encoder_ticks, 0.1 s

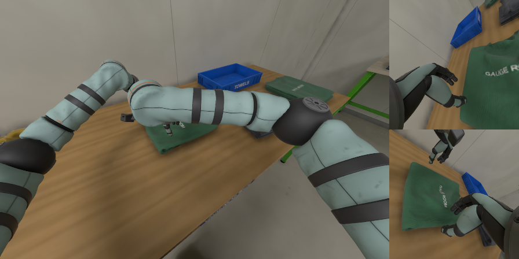R joints 111 22 -70 88 98 -125 139, 561 77 132, 7 -2 -100, 98 -19 7, 39, tips 13 13 105, 18 65 105, 4 65 105. L joints 84 48 -38 69 81 -77 36, 747 200 123, 14 -5 -99, -94 30 -14, 39, tips 13 -13 105, 18 -65 105, 3 -65 105. Torso joints 134. Base. Head 0 28. Camera 232 2 442, 72 0 -70, 0 -100 0
3306,2303,1252,3054,3160,625,3634,39,13,13,105,18,65,105,4,65,105,3000,2591,1612,2832,2969,1176,2458,39,13,-13,105,18,-65,105,3,-65,105,134,0,0,2048,2049,2366

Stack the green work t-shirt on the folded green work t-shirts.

3327,2231,1221,2966,3157,615,3690,39,13,14,104,17,65,105,4,65,105,2984,2600,1642,2786,3043,1195,2296,39,13,-13,105,18,-65,105,3,-66,105,134,0,0,2048,2049,2366
